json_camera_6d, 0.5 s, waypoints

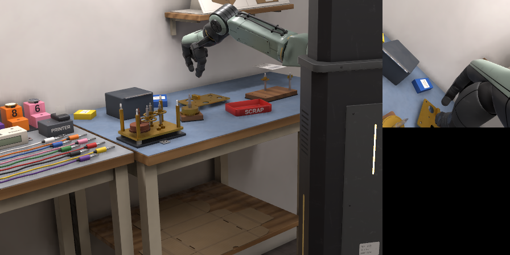R 12 -182 1845, 2 76 65, -57 -53 63, 6, tips 20 38 149, 21 74 150, 8 53 90, -13 49 80. Base. Camera 510, -4 -96 -29
{"arm": {"position": [0.012, -0.182, 1.845], "rotation": [-0.821, 0.386, -0.421, -0.571, -0.529, 0.628], "gripper": 0.006, "thumb": [0.020, 0.038, 0.149], "index": [0.021, 0.074, 0.150], "middle": [0.008, 0.053, 0.090], "ring": [-0.013, 0.049, 0.080]}, "base": [0.000, 0.000, 0.000]}

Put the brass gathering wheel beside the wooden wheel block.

{"arm": {"position": [-0.089, -0.100, 1.687], "rotation": [-0.834, 0.464, -0.299, -0.494, -0.385, 0.780], "gripper": 0.006, "thumb": [0.020, 0.038, 0.149], "index": [0.021, 0.074, 0.150], "middle": [0.008, 0.053, 0.089], "ring": [-0.013, 0.049, 0.080]}, "base": [0.000, 0.000, 0.000]}
